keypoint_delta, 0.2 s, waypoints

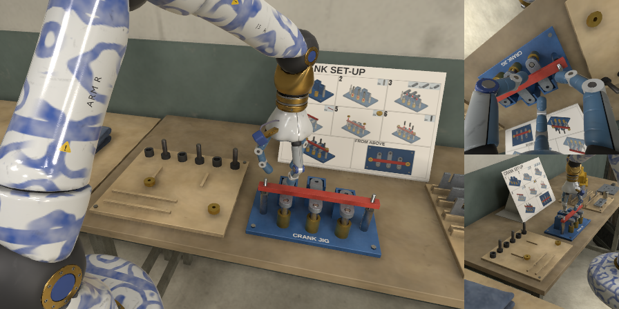R 114 402 559, 1 100 0, -26 0 97, 49, tips 0 -33 147, 28 16 146, -28 17 147. Base. Camera 537, 0 54 84, 100 0 0

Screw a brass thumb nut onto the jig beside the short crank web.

R461499504526500506474501491t500500500i500500500m500500500 B500500500
